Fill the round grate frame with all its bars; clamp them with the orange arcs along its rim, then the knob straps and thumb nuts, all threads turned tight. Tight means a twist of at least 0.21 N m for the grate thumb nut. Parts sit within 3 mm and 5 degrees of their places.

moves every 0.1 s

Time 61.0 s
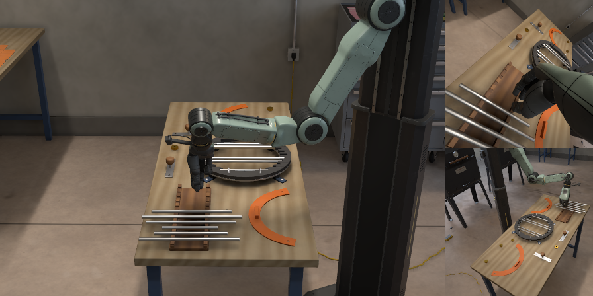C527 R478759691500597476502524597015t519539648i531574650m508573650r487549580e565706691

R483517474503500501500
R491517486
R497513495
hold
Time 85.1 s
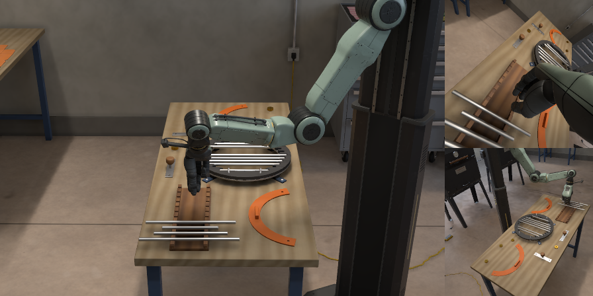C527 R475756679500597477501523597015t519539649i531573650m508573650r487548580e562704686

R490519458502500500500
R493523471501500500500
R497521486
R499514497
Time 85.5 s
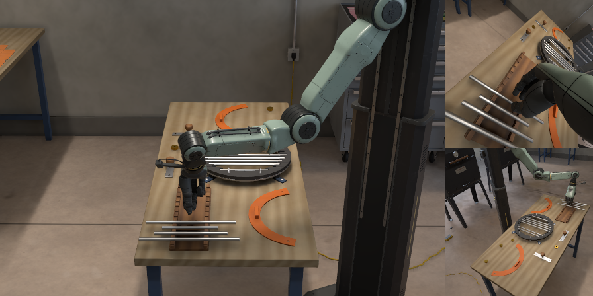C527 R472765668500598479501521598015t519539649i531573650m508573650r487548580e557699679

hold
R501500501500500500500
R501500500
hold
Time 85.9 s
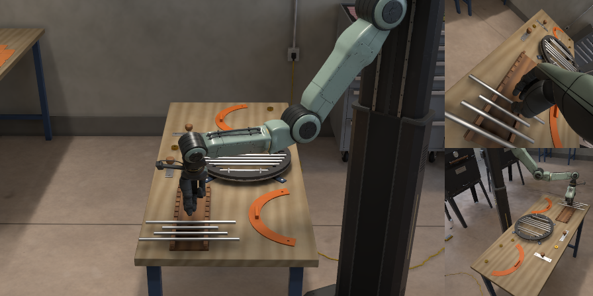C527 R472766668500598479501521598015t519539649i531573650m508573650r487548580e557699679

hold
hold
R501506500
R501513500
R501519499500500501500
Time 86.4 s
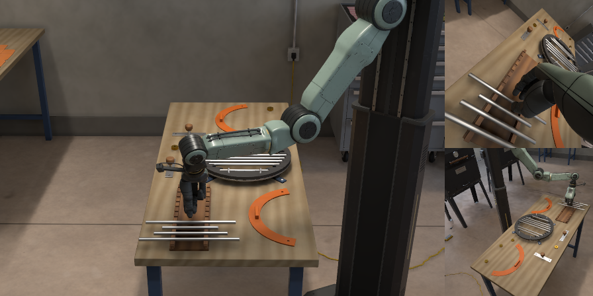C527 R472769668500598479501521598015t519539649i531573650m508573650r487548580e557699679

R501522499
R501519500
R500512500
R500506500
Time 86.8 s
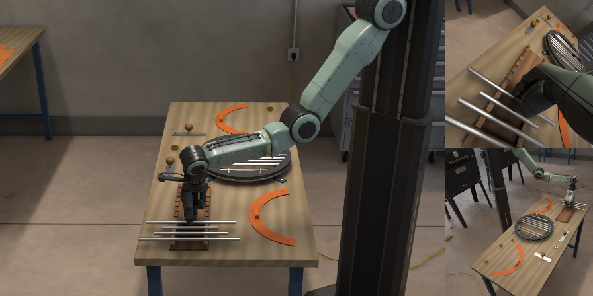C527 R472777668499598479501521598014t519540648i531573650m508573650r487548580e556699679

hold
R501501500
Rt500498501
hold
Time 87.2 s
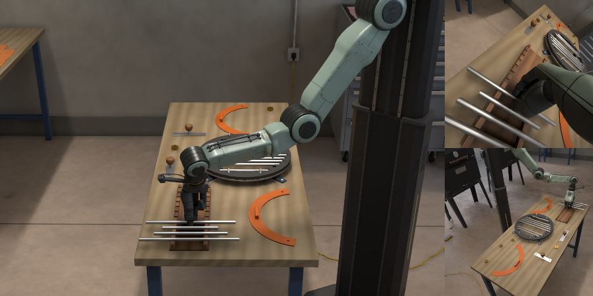C527 R473777668499598479501521598014t520540649i531573650m508573650r487548580e557699679

hold
Rt500497501
hold
Rt500501500i500498500m500499500
Rt500505500i500495500m500496500
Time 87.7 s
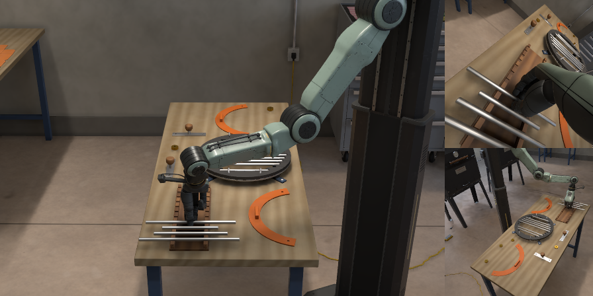C527 R473778668499598479501521598012t520541649i531572650m508573650r487548580e557699679

Rt500505500i500495500
Rt500501500i500499500m500495500
R499500500t500505498i499497499m500499499
Rt501515495i499492497m500495497r500500497
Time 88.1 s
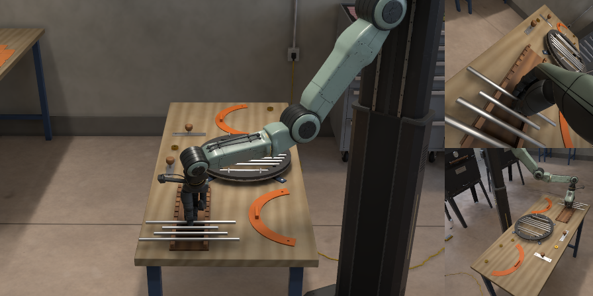C527 R473778668499598479501521598009t520542649i531570650m508570650r487548579e556699679

Rt502524491i498488495m500491495r500500496
Rt503526490i498486495m499489495
Rr500500497
R501499500r500500497
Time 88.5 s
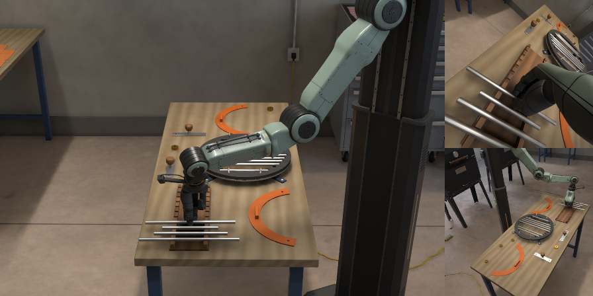C527 R472778668499598479501521598006t520544648i531569650m507570649r487548575e556699679

Ri497487495r500500497
Rr500501497
R500498500r500501497
R500490500
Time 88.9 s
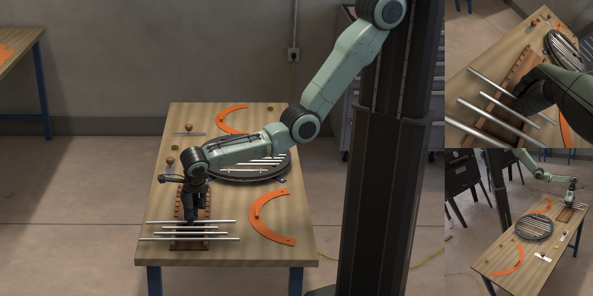C527 R473777668499598479501521598006t519544648i531569650m507570649r487549571e556699679

R500480501r500501497
R501466506501500500500
R503456513502500500500
R506458526504500500500r500502499
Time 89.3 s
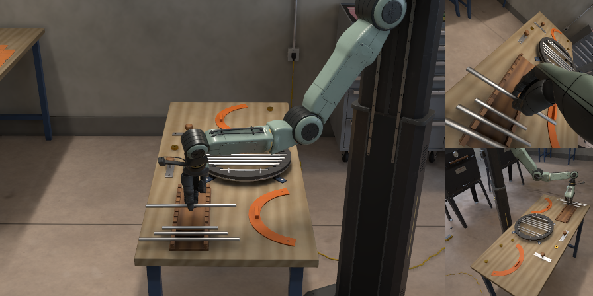C527 R473762672499598481501519598006t519544648i531569650m507570649r487550568e559701681

R508468538506500499500
R510481547507500499500
R511492552508500500500
R512499553508500500500
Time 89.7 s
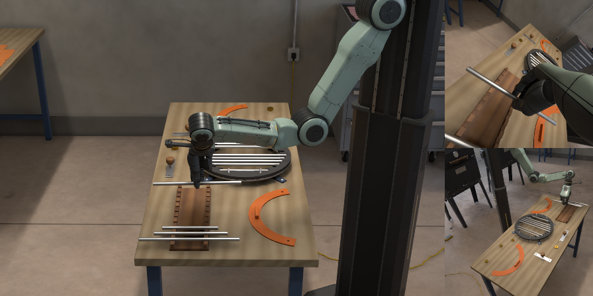C527 R478755694499600491501509600006t519544648i531569650m507570649r487552568e565706687

R513499553509500500500
R515500552509501500500
R515500552509501500500
R516500552509500500500
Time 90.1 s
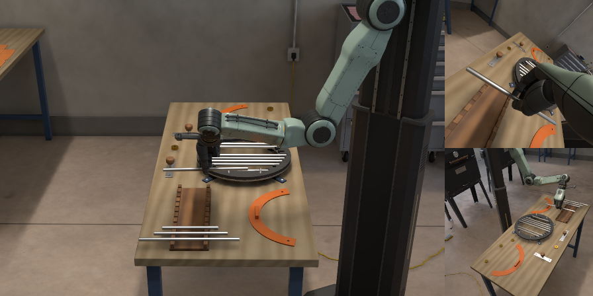C527 R485755717500600503502497600006t519544648i531569650m507570649r487552568e572710694

R517500551509500500500
R519500551509500500500
R520499551509500500500
R521500550509500500500
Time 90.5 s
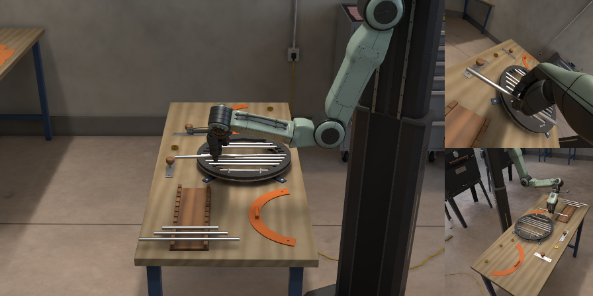C527 R493755740500599516502484599006t519544648i531569650m507570649r487552568e582714699

R521500549509500500500
R522500549509501501500
R523500549508501501500
R525500549508500500500
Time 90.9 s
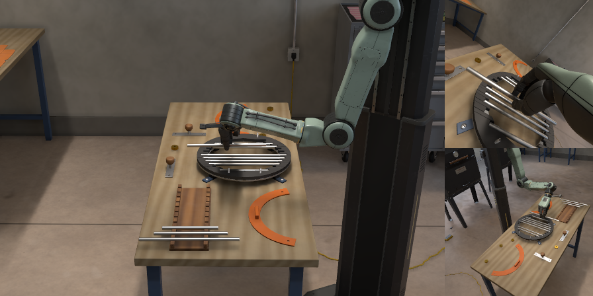C527 R502755759500597525502475597006t519544648i531569650m507570649r487552568e591716703

R525500548509500500500
R526502547509500501500
R526507545509500501500
R522518539508500500500
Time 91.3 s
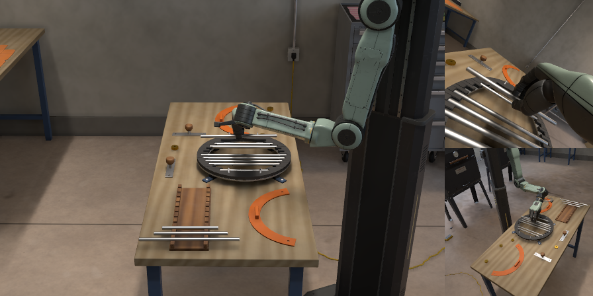C527 R515758782500593538502462593006t519544648i531569650m507570649r487552568e599717704

R517527531506500500500
R510528519504500500500
R504523507
R500512501
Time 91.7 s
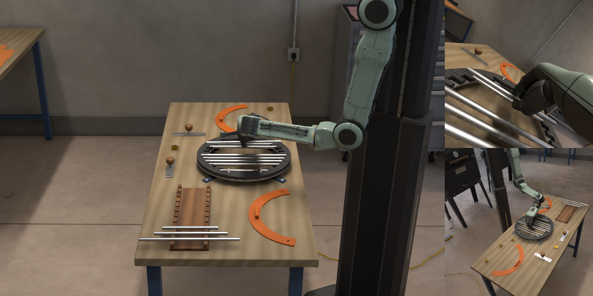C527 R519769789501591542502458591006t519544648i531569650m507570649r487552568e601718705

hold
hold
hold
hold
R500505499500501501500
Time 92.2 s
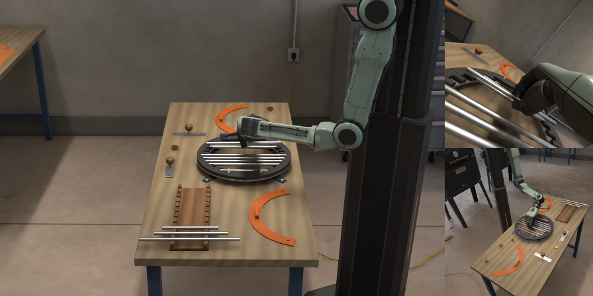C527 R519769789500591542502458591006t519544648i531569650m507570649r487552568e601718705

R500510499500503501500
R500510499
R499508500
R500508500
